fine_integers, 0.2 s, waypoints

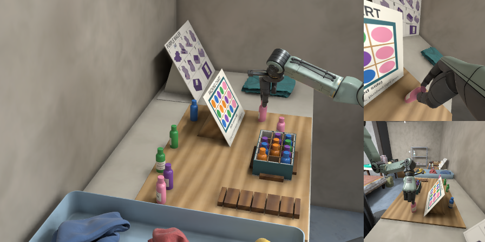R 332 -524 102, -2 -5 -100, -44 -90 6, 6, tips 20 36 149, 21 71 150, 8 53 89, -13 49 78. Base. Camera 1314 937 908, -35 -82 -46, -92 39 0
33214,-52438,10228,30049,-6935,-144,647,1967,3638,14876,2137,7099,15021,824,5292,8851,-1337,4854,7832,0,0,0

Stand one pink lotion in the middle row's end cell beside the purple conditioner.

33219,-52451,10310,30048,-6934,-144,0,2066,4990,14481,2329,5975,14674,824,5229,8468,-1337,4852,7449,2,1,2
